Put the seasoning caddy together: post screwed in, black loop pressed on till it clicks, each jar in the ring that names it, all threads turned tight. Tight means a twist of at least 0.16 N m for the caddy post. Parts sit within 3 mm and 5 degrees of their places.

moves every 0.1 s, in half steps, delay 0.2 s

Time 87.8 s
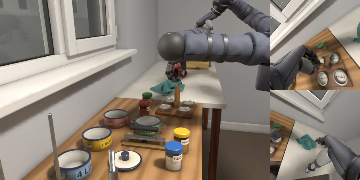C516 R587519553500600500422500563096t515488623i521606624m504606625r487607622l472604602e661487596 L545561505499600501599501484016t515469624i521439626m504437626r487444622l473442609e526517432

L500502500499500498500e501484497
Le500484496
hold
hold
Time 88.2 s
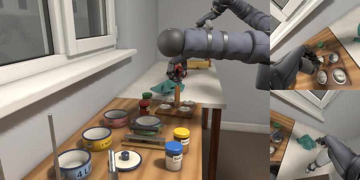C516 R587519553500600500422500563096t515488623i521606624m504606625r487607622l472604602e661486596 L545561505500600500599500486016t515469624i521439626m504438626r487444622l473442609e526514434

hold
L502504499500500504500e500494506
L504508500499500509500e500488513
L504512500e502488510
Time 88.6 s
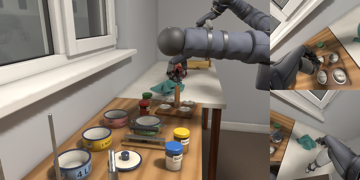C516 R587519553500600500422500563096t515488623i521606624m504606625r487607622l472604602e661486596 L545561505500600500599500486016t516469624i521439626m504438626r487444622l473442609e526513434

L503516501e503492508
L500516500e505490507
L500516500e501492502
L500512500e501492502
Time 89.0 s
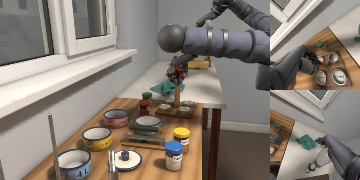C516 R587519553500600500422500563096t515488623i521606624m504606625r487607622l472604602e661486596 L546564505496600499599504486016t516469624i521439626m504438626r487444622l473442609e527511436

L500508500e504488505
Lt501480494i500512496
hold
hold
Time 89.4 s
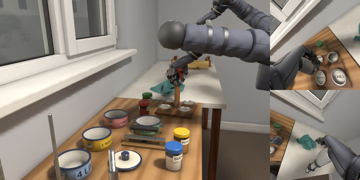C516 R587519553500600500422500563096t515488623i521606624m504606625r487607622l472604602e661486596 L546566505496600499599504486016t516470624i521439626m504438625r487444622l473442609e527508437

hold
L499512498t501477491i498514495m501509496
L499520498t502472489i498516494m501510496
L499526498t502471488i499517493m501510495
L499530498497500499500t503470488m500509497
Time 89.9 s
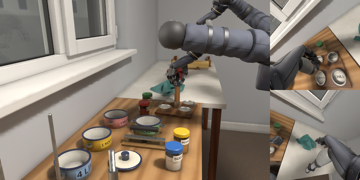C516 R588518553500600500422500563096t515488623i521606624m504606625r487607622l472604602e661486596 L546566505496600500599504486016t516470624i521439626m504438625r487444622l473442609e527508436

L497532499
L497534499
L497536499
hold
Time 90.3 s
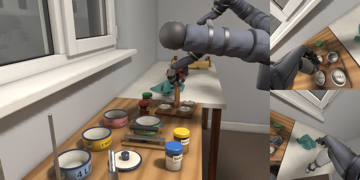C516 R588518553500600500422500563096t515488623i521606624m504606625r487607622l472604602e661486596 L546567506495600500599505486016t515469624i522439625m503437625r487444622l473442609e527509437

L495536498
L495534498
L495524498
L495514498
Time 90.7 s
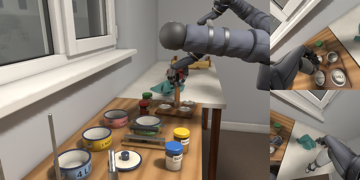C516 R588518553500600500422500563096t515488623i521606624m504606625r487607622l472604602e661486596 L546567506494600500599505486016t515469624i523439625m503437625r487444622l473442609e527509437

L497504497
L497496499
L497494499e502484499
L497490499e504476499
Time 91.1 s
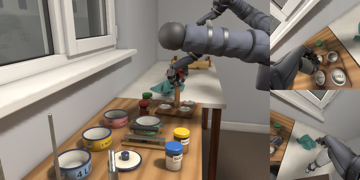C516 R587519553500600500422500563096t515488623i521606624m504606625r487607622l472604602e661486596 L546567506496600499599504486016t515469624i523439625m503437626r487444622l473442609e527509437

L497488499e504478499
L500488500e504480500
Li497517494m501511494e502488499
hold
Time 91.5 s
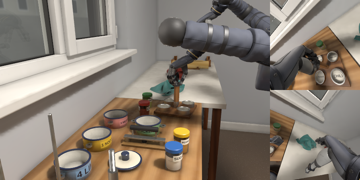C516 R587518553500600500422500563096t515488623i521606624m504606625r487607622l472604602e661486596 L545566505496600499599503486016t515468624i523439625m503437627r487444622l473442609e527505437

hold
hold
hold
hold
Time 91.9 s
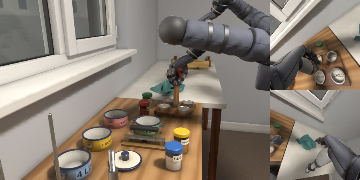C516 R587519553500600500422500563096t515488623i521606624m504606625r487607622l472604602e661486596 L545566505496600499599504486016t515468624i521437626m502436626r487444622l473442609e528504437

hold
L502502499
L502506499t502479492i499515495m502509496
L502504499t501493498i500505499m501503499
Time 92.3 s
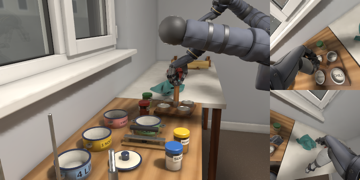C516 R587519553500600500422500563096t515488623i521606624m504606625r487607622l472604602e661486596 L545566505496600499599504486016t515468624i521437626m502436626r487444622l473442609e528504437

Lt500501500i500499500m500499500r500499500l500499500
L503502501t500502500i500498500m500498500r500497500l500497500
Lt500503500i500497500m499497500r500496500l500496500
Lt500504500i500497500m500496500r500495500l500495500
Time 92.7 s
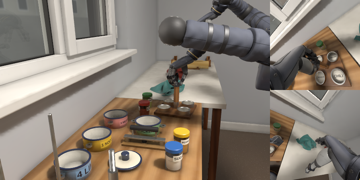C516 R587519553500600500422500563096t515488623i521606624m504606625r487607622l472604602e661486596 L545566505496600499599504486019t515469624i522435626m503435627r487443622l473442609e528505437

Lt500512500i499489499m501489499r500483500l500487500
Lt500513500i499488499m501488498r500485500l500485501
Li500491499m501492498r500487500l500486500
Li500497500m501498499r500494499l500491500
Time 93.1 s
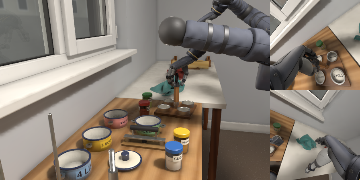C516 R587519553500600500422500563096t515488623i521606624m504606625r487607622l472604602e661486596 L546567505496600499599504486034t514476624i521428626m503427626r487432622l472432609e527505437

hold
Lr500498500
hold
L500498500
L499496498
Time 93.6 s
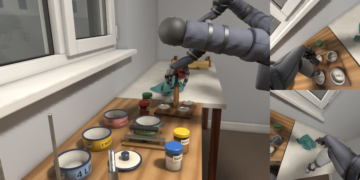C516 R587519553500600500422500563096t515488623i521606624m504606625r487607622l472604602e661486596 L546567505496600499599504486046t514484624i521423625m504422625r487422622l472420610e527505437

L495490491500502500500
L490486480500504500500
L480488463500508500500
L469492445499514498500t501504501i500495500m500496501r500496500l500496500e508504401
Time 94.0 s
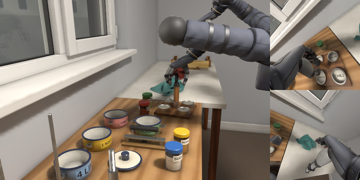C516 R587519553500600500422500563096t515488623i521606624m504606625r487607622l472604602e661486596 L545565504496600499599504485047t514484624i521423625m504422625r487422622l472420610e528505436

L456496427499520498500t501513501i500487500m500487501r500487500l501491500e522516368
L448500417500522500500t500512500m500488500e537530346
L444502412502522499500e557542344
L442504413499524498500l500496499e572550350
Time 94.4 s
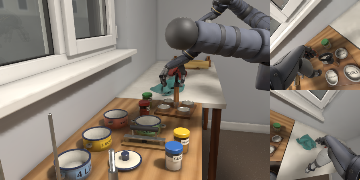C516 R587519553500600500422500563096t515488623i521606624m504606625r487607622l472604602e661486596 L537564491497600499596503473062t515491625i521414626m504415626r487414622l472413610e530506415

L445508409499524498500t500501500e589552365
L449510408500524500500
L454512406500524500500
L463518401500524500500
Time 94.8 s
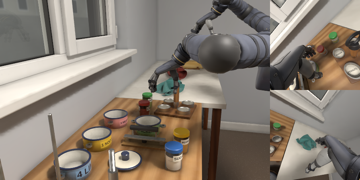C516 R587519553500600500422500563096t515488623i521606624m504606625r487607622l472604602e661486596 L525565471498600500590502456072t515497624i521410626m504410625r487409622l473408608e545516382

L474520396500524500500
L489520395498524501500
L507522397497524499500e608540458
L523520400499524498500e612540467
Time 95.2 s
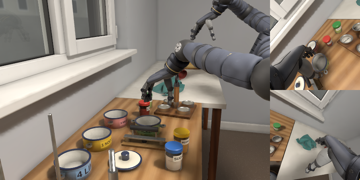C516 R587519553500600500422500563096t515488623i521606624m504606625r487607622l472604602e661486596 L518569449498600500580502440072t515497624i521410626m504410625r487409622l473408608e569528363

L537518405500524500500e611532478
L548516412498524501500e608524486
L548514427497520499500e588520495
L543510444499516498500
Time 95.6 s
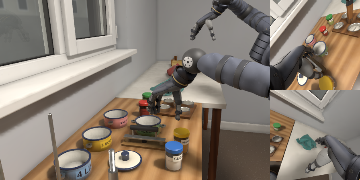C516 R587519553500600500422500563096t515488623i521606624m504606625r487607622l472604602e661486596 L524574427499600500568501427072t515497624i521410626m504410625r487409622l473408608e594536355

L531508463499512498500
L518504479499508498500
L507502491
hold
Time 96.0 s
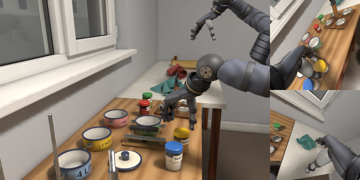C516 R587519553500600500422500563096t515488623i521606624m504606625r487607622l472604602e661486596 L532575416499600500560501420072t515497624i521410626m504410625r487409622l473408608e611539355

hold
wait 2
L502506499
L502514499
L502520499
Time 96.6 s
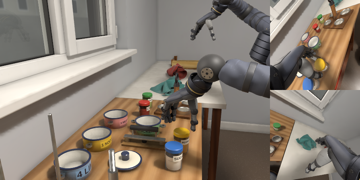C516 R587519553500600500422500563096t515488623i521606624m504606625r487607622l472604602e661486596 L533576416500600500559500419072t515497624i521410626m504410625r487409622l473408608e612539355

L500526500497500499500
L500526500e500506500
L500522500500500500500t500496500i500504500m500504500r500504500l500507501e503508501
L500514500t500495500m500505500l500508501e505510502
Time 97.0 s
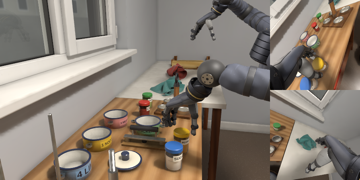C516 R587519553500600500422500563096t515488623i521606624m504606625r487607622l472604602e661486596 L533580416500600499559499419072t515497624i521410626m504410625r487409622l473408608e613539355

L500508500t500495500i500504500m500505500r500505500l500507501e503504501
L500504500t500495500i500505500m500505500r500505500l500505500
Lt500496500m500505500r500505500l500505500
Lt500496500i500505500m500505500r500505500l500505500
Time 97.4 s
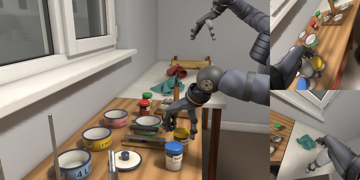C516 R587518553500600500422500563096t515488623i521606624m504606625r487607622l472604602e661486596 L533584416500600500559499419064t515493624i521414625m504414625r487413622l473415609e613541355

Lt500496500i500505500m500505500r500505500l500505500
Lt500496500i500505500m500505500r500505500l500505500
Lt500496500i500505500m500505500r500505500l500505500
Lt500496500i500505500m500500501r500505500l500505500
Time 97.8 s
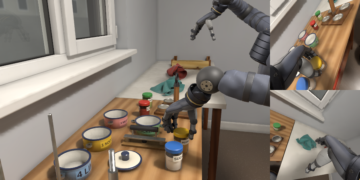C516 R587519553500600500422500563096t515488623i521606624m504606625r487607622l472604602e661486596 L533584416500600499559499419053t515488624i521419626m504420625r487419622l473421609e613541355

Lt500501500i500505500m500499500r500505500l500505500
Lt500497500i500502500m500501500r500505500l500501500
Lt501490499i500504499m500504499l500499500
Lt501482498i500507499m500505499
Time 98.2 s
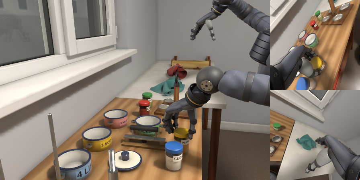C516 R587519553500600500422500563096t515488623i521606624m504606625r487607622l472604602e661486596 L533584416500600499559499419048t515486625i521423626m504422626r487425622l473428609e613541355

L500492500t501482497i500509498m500505499
L500482500t501482497i500511499m500507499r500502500l500501500
L499464503500498500500i499512498
L496446508500496500500m500508498
